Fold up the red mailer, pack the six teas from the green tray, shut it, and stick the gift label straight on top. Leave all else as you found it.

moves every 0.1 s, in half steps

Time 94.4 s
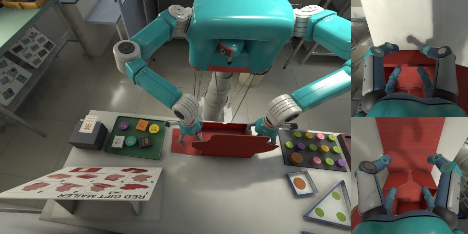C559 R511665327515599499575490565089t500448623i551500623m500550623r448500623e452602377 L579663322499600499565500424056t500535623i536500623m500465622r466500622e642586350

L504518502r499500501
Rr501500500
L504518502
Rm500503500
Lm500500502r498500502
hold
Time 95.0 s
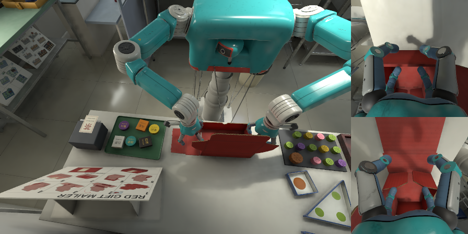C559 R511666327515599499575490565089t500448623i551500623m500551623r448500623e452602377 L579664321498600499565501424057t500535623i536500623m500465622r466500622e642586350

hold
Rr500500501 Lr498500502
hold
Lr497500502
hold
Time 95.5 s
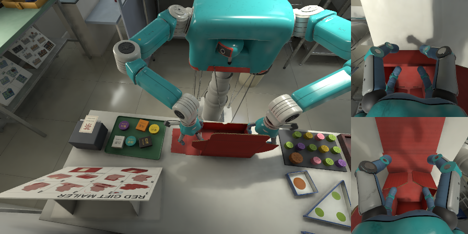C559 R511666327514599498575490566091t500448623i551500623m500552623r448500623e452602377 L579663322498600499565501424056t500535623i536500623m500465623r466500623e642586350

R500504500t500504500i496500500m500496501r504500500 L504518502t500496500i496500500m500504501r503500501
R498496500t500505500i495500500m500495500 L504510502t500490500i489500500m500510500r504500500
R496486500502500500500 L502498502t500493500
R488470500500500496500i497500500m500495500r504500500 L498484508502500498500t500495500i496500500m500506500r505500500e498484504
R478458504498500490500i498500500r503500500 L490470516500500504500t500497500i496500500m500506500r505500500
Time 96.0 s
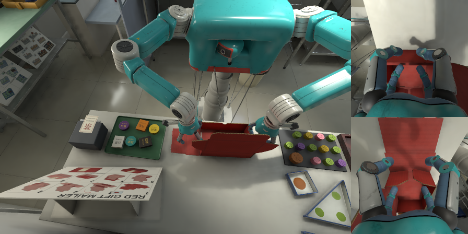C559 R509662327517599499575488566081t500453623i547500623m500547623r452500623e451601378 L579662322499600501565501424041t500527623i527500623m500473623r470500623e642584350

R456456508496500476500t500501500 L476468532502500510500r505500500
R438464510494500462500t500507500i487500499m500487499r512500499 L466478546504500514500r505500500
R424472508494498454500t500501500i499500500m500499500r501500500 L460488552504500518500t500497499i496500499m500505498r504500499
R418480510494498450500i501500500m500501500 L458492554504498518500t500492497i489500496m500512495r511500496
R416492510496498448500 L462500550504498516500t500501500i500500501m500499500r501500500
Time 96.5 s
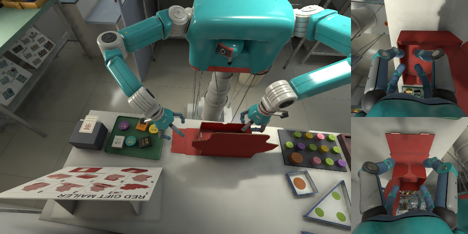C559 R491654329552585494565465567075t500455623i543500623m500543623r456500623e434603395 L569658335484599504565513425026t500521621i520500621m500481621r478500621e643582351

R420506508496498452500 L466508540504500512500t500502501i503500501m500497501
R436510504496500462500 L476514526502500508500
R456508504498500474500i501500500 L486514514t500502501
R480502504498500488500 L494508506i501500500
R494500502
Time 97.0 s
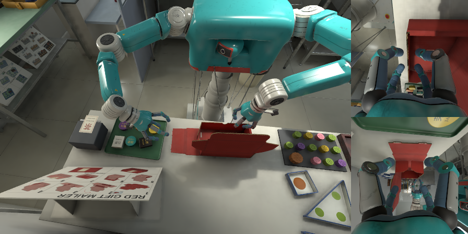C559 R479656330572569492554452569077t500454623i545500623m500545623r455500623e428611405 L564661339480598505564517425035t500525623i525500623m500476623r476500623e642584350

R500498502500500500500 L502498502
R502498502 L502498502
hold
hold
L500504502t500495500i495500500m500504500r504500500
L500510502
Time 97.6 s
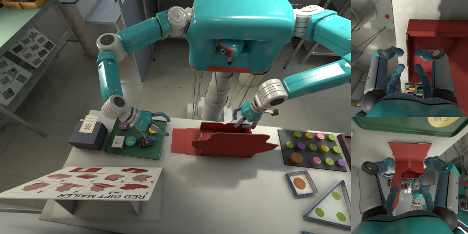C559 R479656330572569492554452569077t500454623i545500623m500545623r455500623e428611405 L564661339480598505564517425034t500524623i524500623m500476623r476500623e642584350

L502518502t500495500r504500500
L502522504t500495500i495500500m500504500r504500500
L500526504t500495500i495500500m500504500r504500500
L500524504t500495500i495500500m500504500r504500500
L500518504t500495500i495500500m500504500r504500500
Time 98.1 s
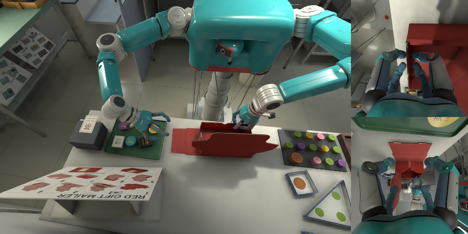C559 R479656330572569492554452569077t500454623i545500623m500545623r455500623e428611405 L564668340480598505564517425020t500516623i517500623m500482623r482500623e641588349

L500510502t500495500i495500500m500504500r504500500
L500504502t500495500i495500500m500504500r505500500
Lt500495500i495500500m500504500r505500500
Lt500495500i494500500m500505500r505500500
Lt500495500i494500500m500505500r505500500
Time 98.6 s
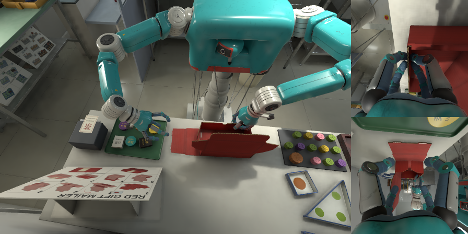C559 R479656330572569492554452569077t500454623i545500623m500545623r455500623e428611405 L564670340480598505564517425008t500509624i511500624m500487623r488500623e640589349

Lt500500499i500500499m500505500r505500500
Li500500499m500501500r505500500
Lr505500500
Lt500492496i489500495m500510495r508500495
Lt500480488i472500481m500527481r524500481
